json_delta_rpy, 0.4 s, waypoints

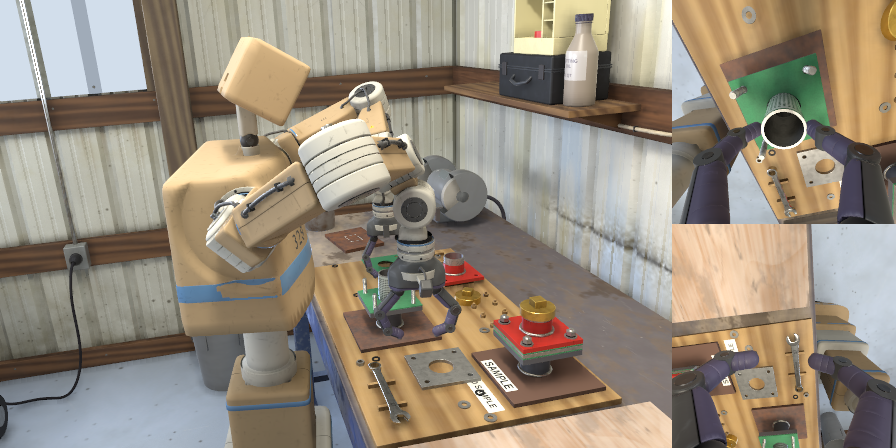R 301 -301 239, 0 0 -100, -100 1 0, 47, tips 0 -32 130, 0 31 131. L 298 151 167, 0 1 -100, 100 -8 0, 44, tips 0 31 146, 0 -30 147. Base. Camera 171 -1174 740, 1 95 -32, 100 -3 -7

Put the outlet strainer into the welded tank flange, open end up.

{"right": {"position": {"x": -0.2, "y": 0.0, "z": 0.0}, "thumb": {"thumb_x": 0.0, "thumb_y": -0.6, "thumb_z": 0.4}, "index": {"index_x": 0.0, "index_y": -0.1, "index_z": 0.0}}, "left": {"position": {"x": -0.1, "y": -0.4, "z": -43.7}, "rotation": {"roll": 0.0, "pitch": -0.1, "yaw": 0.0}, "grip": 0.23, "thumb": {"thumb_x": 0.0, "thumb_y": -6.0, "thumb_z": -1.1}, "index": {"index_x": 0.0, "index_y": 8.3, "index_z": -1.9}}, "base": {"forward": 0.1, "left": -0.2, "turn_left": 0.0}}
